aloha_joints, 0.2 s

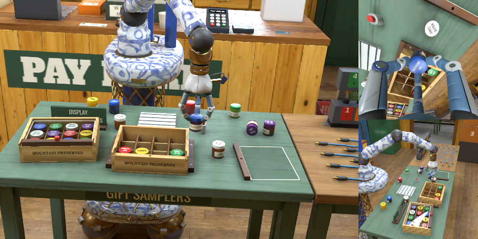R joints -23 53 6 68 -6 60 35, 587 264 143, 0 0 -100, 100 -9 0, 37, tips 0 -27 145, 23 13 146, -23 13 146. Torso joints 590. Base. Camera 1914 210 760, -90 0 -43, -2 100 4
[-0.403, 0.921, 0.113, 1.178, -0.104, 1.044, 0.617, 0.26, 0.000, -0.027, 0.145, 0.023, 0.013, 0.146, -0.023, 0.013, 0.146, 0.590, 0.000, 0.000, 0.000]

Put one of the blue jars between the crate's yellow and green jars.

[-0.303, 0.980, 0.117, 1.064, -0.115, 1.093, 0.471, 0.16, 0.000, -0.016, 0.141, 0.008, 0.005, 0.139, -0.008, 0.005, 0.139, 0.590, 0.000, 0.000, 0.000]
